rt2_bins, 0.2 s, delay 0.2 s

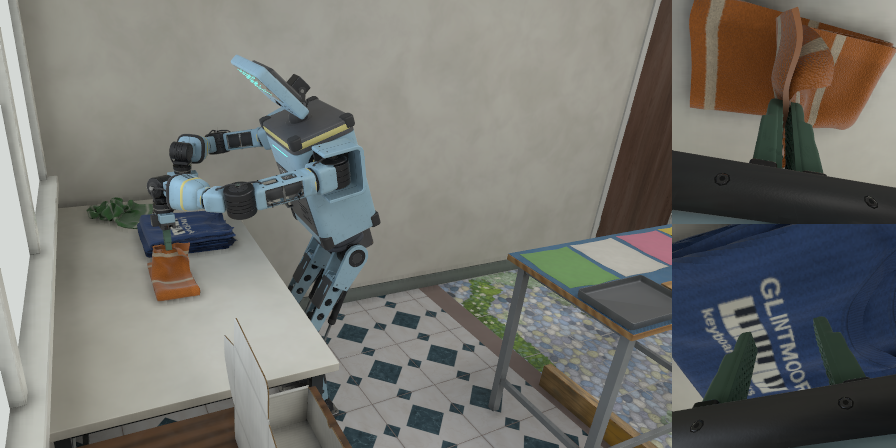R 453 -264 944, 0 0 -100, -100 1 0, 50. L 574 71 921, 0 18 -98, -2 98 18, 5. Base. Camera 806 1793 1769, -41 -82 -40, -90 43 6

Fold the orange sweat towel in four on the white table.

0 128 128 128 128 128 128 138 129 117 114 139 129 129 255 128 128 128
